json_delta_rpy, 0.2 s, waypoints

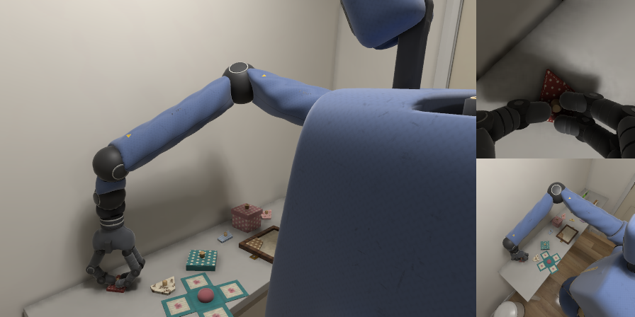R 613 342 13, 0 -1 -100, -49 -87 0, 6, tips 0 -17 159, 15 14 160, -15 9 160. Base. Camera -231 486 578, 82 -52 -24, -53 -84 2

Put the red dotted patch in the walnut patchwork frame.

{"arm": {"grip": 0.01, "thumb": {"thumb_x": 0.0, "thumb_y": 3.7, "thumb_z": -1.0}, "index": {"index_x": 0.0, "index_y": -3.6, "index_z": -0.9}, "middle": {"middle_x": 0.0, "middle_y": 0.3, "middle_z": -0.5}}, "base": {"forward": 0.0, "left": -0.1, "turn_left": 0.0}}
